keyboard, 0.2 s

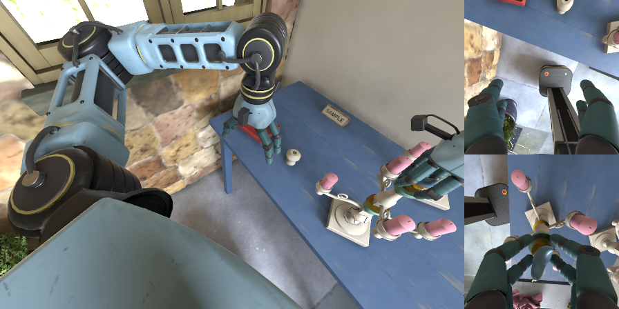R 385 342 176, 0 100 0, 77 0 64, 24, tips 18 -20 131, 19 20 131, -19 20 131, -19 -20 131. L 45 342 288, 0 100 0, 79 0 -61, 112, tips 19 66 131, 19 -66 131, -19 -66 131, -19 66 131. Base. Camera 1421, 0 81 59, 100 0 0

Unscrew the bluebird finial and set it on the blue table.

R> e25
